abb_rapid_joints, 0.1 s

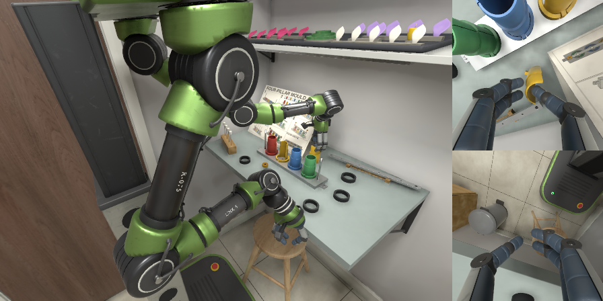R joints -8 -39 133 -41 -76 -104, 271 -271 860, 10 -3 -99, -46 89 -7, 13, tips 0 -16 146, 12 14 147, -12 14 147. L joints -28 47 48 -35 -93 -96, 678 -42 948, -5 -8 -100, 52 85 -9, 12, tips 0 15 145, 12 -14 146, -12 -14 147. Torso joints 665. Base. Camera -102 -568 1484, 42 74 -52, 84 -53 -8
T_ROB_R: MoveAbsJ [-8.1,-39.2,133.1,-41.0,-76.4,-103.9], vmax, fine, tool0;
T_ROB_R: g_MoveTo 13.0;
T_ROB_R: Set_thumb [0.0,-15.9,145.7];
T_ROB_R: Set_index [11.5,14.1,146.8];
T_ROB_R: Set_middle [-11.5,14.2,146.5];
T_ROB_L: MoveAbsJ [-28.1,47.4,48.4,-34.7,-92.8,-95.9], vmax, fine, tool0;
T_ROB_L: g_MoveTo 12.3;
T_ROB_L: Set_thumb [0.0,15.2,145.0];
T_ROB_L: Set_index [11.5,-14.4,146.4];
T_ROB_L: Set_middle [-11.5,-14.0,146.8];
Set_torso [664.8];
Set_base [0.0,0.0,0.0];

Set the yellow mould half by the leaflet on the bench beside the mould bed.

T_ROB_R: g_MoveTo 12.6;
T_ROB_R: Set_thumb [0.0,-15.8,145.8];
T_ROB_R: Set_index [11.5,14.0,146.4];
T_ROB_R: Set_middle [-11.5,14.3,146.5];
T_ROB_L: MoveAbsJ [-28.1,47.2,48.7,-34.7,-92.8,-95.9], vmax, fine, tool0;
T_ROB_L: g_MoveTo 4.2;
T_ROB_L: Set_thumb [0.0,11.6,145.0];
T_ROB_L: Set_index [11.5,-9.4,146.4];
T_ROB_L: Set_middle [-11.5,-9.5,146.7];
Set_base [-0.1,0.0,0.0];
